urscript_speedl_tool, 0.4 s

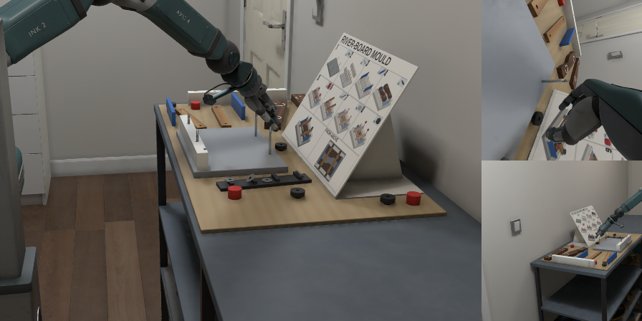R 88 458 1559, 59 81 -8, 12 1 99, 26, tips 15 19 124, 15 75 125, 6 44 74. Base. Camera 1405, 1 34 94, 100 -2 0

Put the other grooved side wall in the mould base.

speedl(in_tool([0.007, 0.000, 0.032, 0.02, -0.01, 0.02]), a=5)
rq_move(184)
set_thumb([0.000, 0.000, 0.000])
set_index([0.000, 0.000, 0.000])
set_middle([0.003, 0.000, 0.000])
set_base([0.000, 0.000, 0.000])
